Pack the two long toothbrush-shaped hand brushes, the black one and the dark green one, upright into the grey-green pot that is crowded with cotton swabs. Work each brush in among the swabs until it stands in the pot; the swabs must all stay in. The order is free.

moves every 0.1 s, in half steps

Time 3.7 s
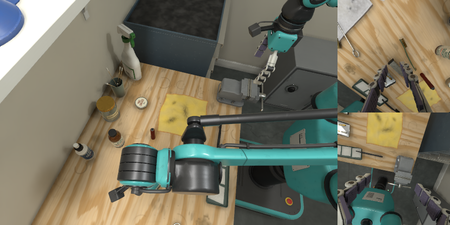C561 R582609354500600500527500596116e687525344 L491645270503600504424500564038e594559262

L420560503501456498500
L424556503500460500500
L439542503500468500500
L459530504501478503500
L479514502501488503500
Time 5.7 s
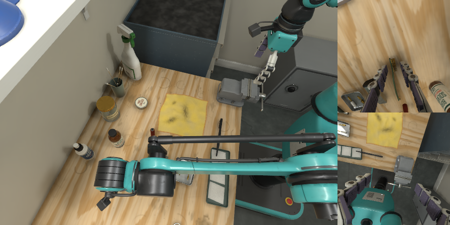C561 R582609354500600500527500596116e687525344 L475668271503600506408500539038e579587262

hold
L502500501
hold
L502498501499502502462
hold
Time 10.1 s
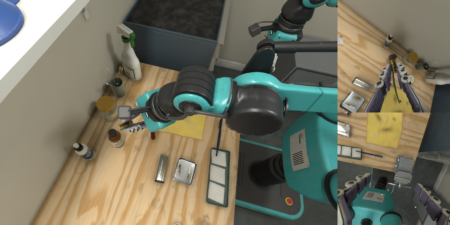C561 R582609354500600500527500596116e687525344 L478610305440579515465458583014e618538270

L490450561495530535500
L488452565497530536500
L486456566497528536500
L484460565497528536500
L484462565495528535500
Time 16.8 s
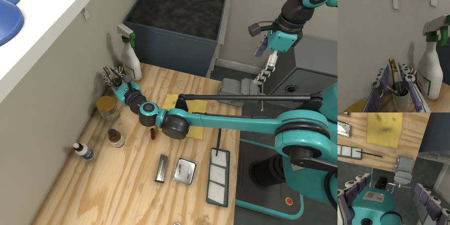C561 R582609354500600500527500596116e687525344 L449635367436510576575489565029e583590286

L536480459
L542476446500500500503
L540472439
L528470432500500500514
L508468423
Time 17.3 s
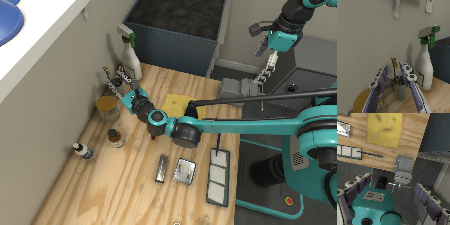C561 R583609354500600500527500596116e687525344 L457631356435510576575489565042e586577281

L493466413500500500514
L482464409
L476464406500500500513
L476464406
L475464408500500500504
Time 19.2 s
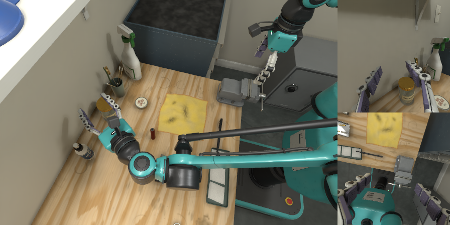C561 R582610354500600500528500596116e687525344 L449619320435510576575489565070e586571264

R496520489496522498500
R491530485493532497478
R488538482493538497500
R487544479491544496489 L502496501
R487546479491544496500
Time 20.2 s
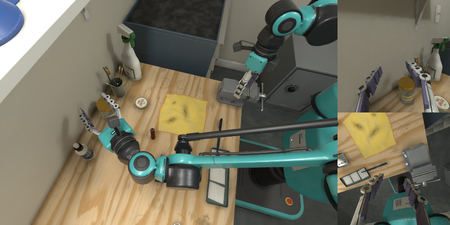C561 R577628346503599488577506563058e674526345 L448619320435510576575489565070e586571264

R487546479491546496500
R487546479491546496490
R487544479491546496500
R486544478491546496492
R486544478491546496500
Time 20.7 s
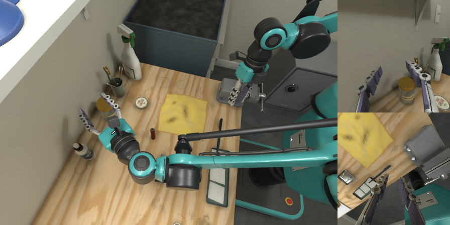C561 R573639341501598481594506533033e666527345 L448619320435510576575489565070e586571264

R486546478491546496497
R487546479491544496500
R487544479491544496500
R487544479491544496500
R487544481492546494500
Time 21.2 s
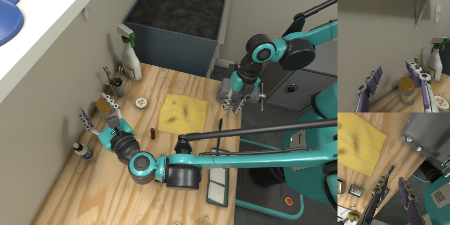C561 R570649336496597475600504500030e658530346 L448619320435510576575489565070e586571264

R487542481491544496500
R488538482493540497500
R491530485495532498500
R493520490496522498500
R498510495496512498500
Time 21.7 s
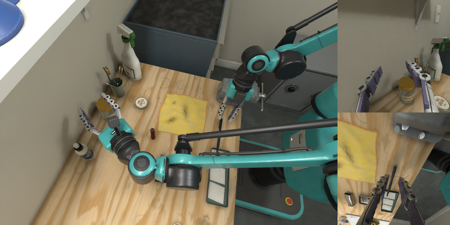C561 R568657333492596472597500474030e651532346 L448619320435510576575489565070e586571264

hold
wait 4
R502496501
R504494502
hold
hold
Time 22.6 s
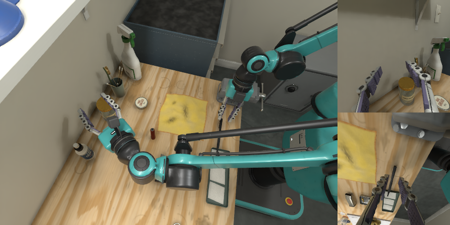C561 R568657333492595471596500473030e651533346 L448619320435510576575489565070e586571264

hold
R500506500
R499516497
R498534495
R499544493500502500500
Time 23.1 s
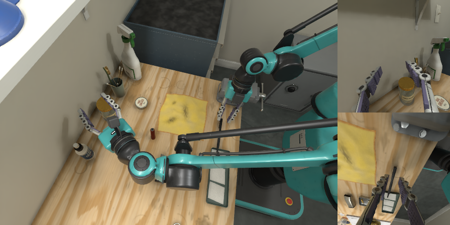C561 R567660332492595471596500473030e648534346 L448619320435510576575489565070e586571264

R499548493
R500540496
R501528498
R503518499
hold
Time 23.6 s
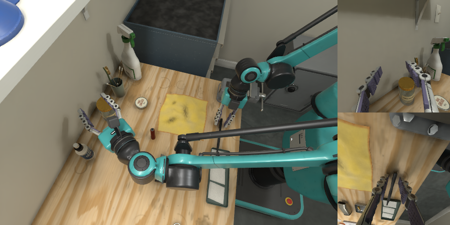C561 R567668331492595471596500473030e641538346 L448619320435510576575489565070e586571264

hold
hold
R502496501499500502470
hold
hold
hold
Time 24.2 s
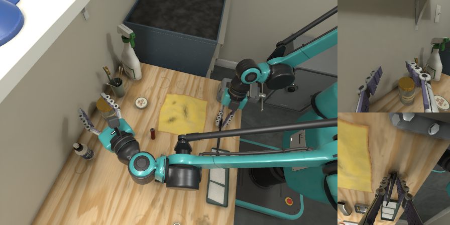C561 R567669331491595471596500473009e641538346 L448619320435510576575489565070e586571264

hold
hold
R502496501
R502486501
R502472501
R502452501
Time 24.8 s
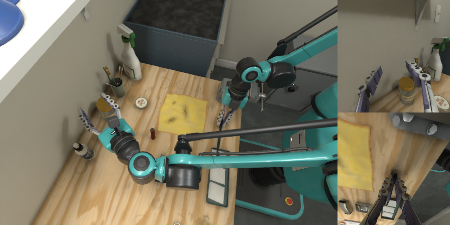C561 R567666331492595471596500473009e642537346 L448619320435510576575489565070e586571264

R502438501
R502440501
R502452501500500500500
R502470501
hold
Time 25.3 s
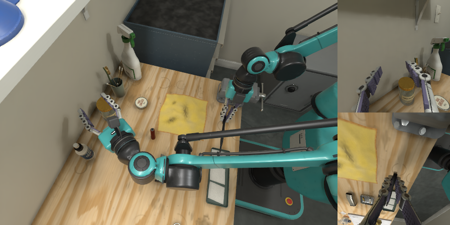C561 R567656331492595471596500473009e651533346 L448619320435510576575489565070e586571264

hold
hold
R495486502504498502500
R484472506507494503500
R466446513513488506500
R451426517517484510500
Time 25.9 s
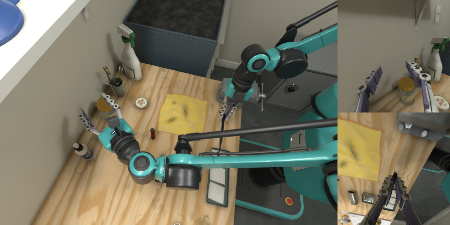C561 R564653332491596474597502476009e653532345 L448619320435510576575489565070e586571264

R437408524525480513500
R429400527528478515500
R422398528530476516500
R414400530531476518500
R411404532533474519500
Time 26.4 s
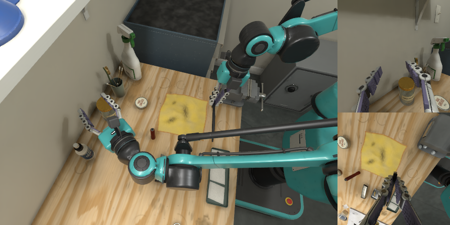C561 R549633338485599492599514493009e656530343 L448619320435510576575489565070e586571264

R408408533535472520500
R408412533536472518500
R408418533536472518500
R408424533536472518500
R406428533535472520500
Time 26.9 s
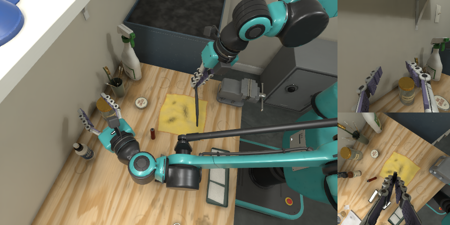C561 R529615345473595512595525518009e651532342 L448619320435510576575489565070e586571264

R406434533535472520500
R406438533535472520500
R408444533536472518500
R408448533536472518500
R406454533536472518500
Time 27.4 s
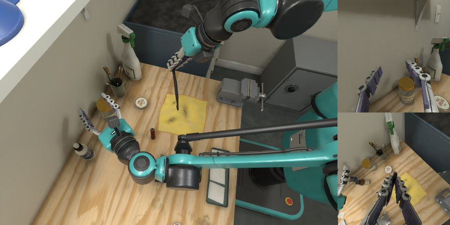C561 R509602352457586528585528544009e643537341 L448619320435510576575489565070e586571264

R406460533535472520500
R407464531535470520500
R409470532535470520500
R409474532536472518500
R408480533536472518500
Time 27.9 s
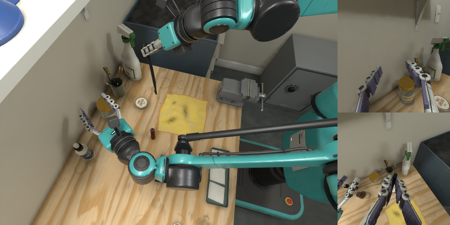C561 R489595358440571537570523567009e634542340 L448619320435510576575489565070e586571264

R406484533536472518500
R406490533535472520500
R408500533535472520500
R409510532535472520500
R414518531534472517500
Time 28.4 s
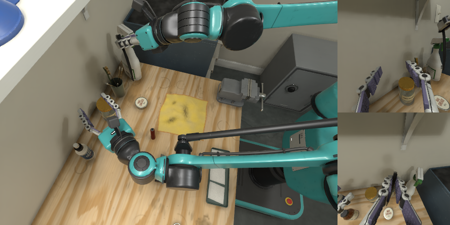C561 R468594365425553539552511584009e624551342 L448619320435510576575489565070e586570264

R420522528530474516500
R439520523525480513500
R458514516517486510500
R480508511510492507500
R493502506
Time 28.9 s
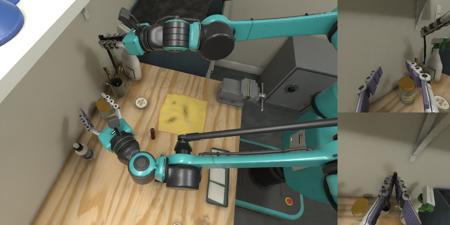C561 R455598369416539536540500592009e616560344 L448619320435510576575489565070e586570264

hold
hold
R502506501
R502518501
R502538501
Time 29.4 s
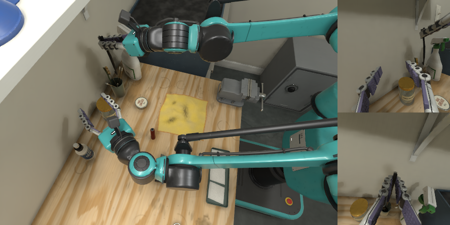C561 R455600369415539536539500592009e616561344 L448619320435510576575489565070e586570264

R501554503
R503562503
R503564503
R504558502499500497500
R504550502
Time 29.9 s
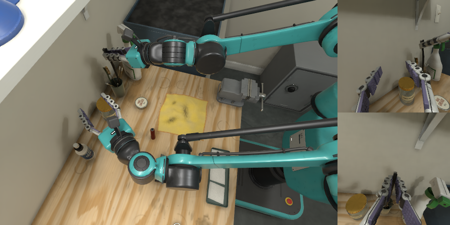C561 R455613369415538536539500592009e613564345 L448619320435510576575489565070e586570264

R502542501
R502538501
R504536502
R504534500
R504534500
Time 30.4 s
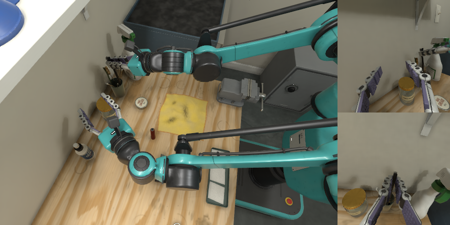C561 R455622369415539536539500592009e611567345 L448619320435510576575489565070e586570264

R503532499
R502530501
R504528502
R504528502499500502500
R506526501500500504500
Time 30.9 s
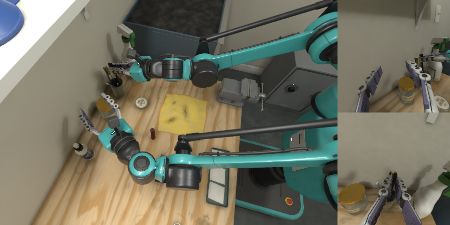C561 R455630369415539536539500592009e610570345 L448619320435510576575489565070e586570264

R509522500501500507500
R514518498503500512500
R517514497505500518500
R520512496504500520500
R517508497504500515500
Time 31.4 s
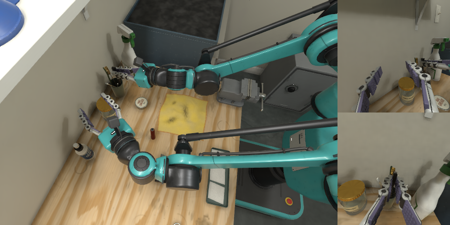C561 R457635369412530537539501592009e609572344 L448619320435510576575489565070e586570264

R514504498503500512500
hold
R504498500
hold
hold
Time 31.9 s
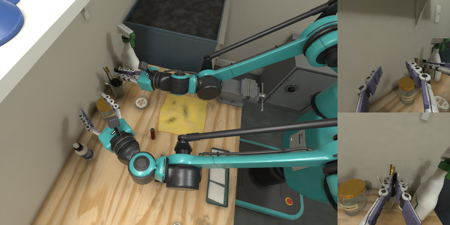C561 R459636368410524537539502592009e609572344 L448619320435510576575489565070e586570264

R502496501500500500514
hold
R504496502
hold
hold
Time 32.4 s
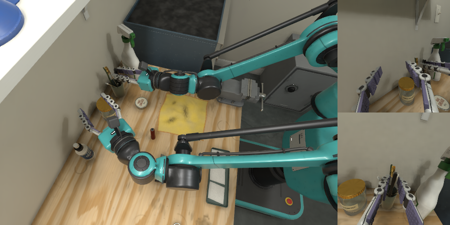C561 R459636368410524537539502592023e609572344 L448619320435510576575489565070e586570264

hold
R507494499
R520488494
R539478487
R558468478
R574462472500500500511
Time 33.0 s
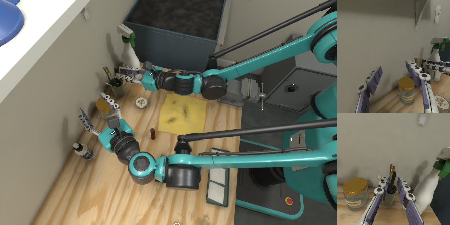C561 R464633366410524537539502592023e612567343 L448619320435510576575489565070e586570264

R583458467
R588458465500500500536
R592458465
R585462466500500500531
R571468473
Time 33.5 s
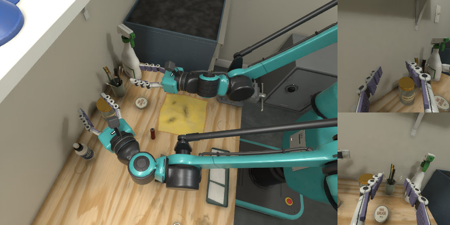C561 R482625359410524537538502592069e624552340 L448619320435510576575489565070e586571264

R548478482
R526488492
hold
hold
hold
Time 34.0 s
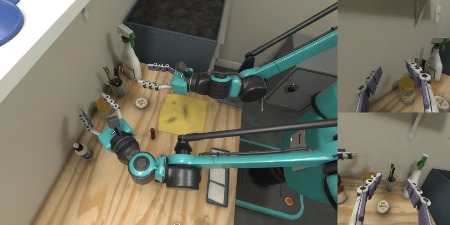C561 R488623356410524537538502592069e628548339 L448619320435510576575489565070e586571264

hold
hold
hold
hold
hold
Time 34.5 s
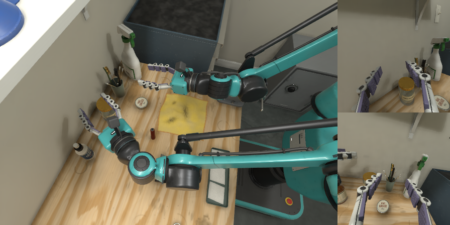C561 R488623356410524537538502592069e628548339 L448619320435510576575489565070e586571264

done
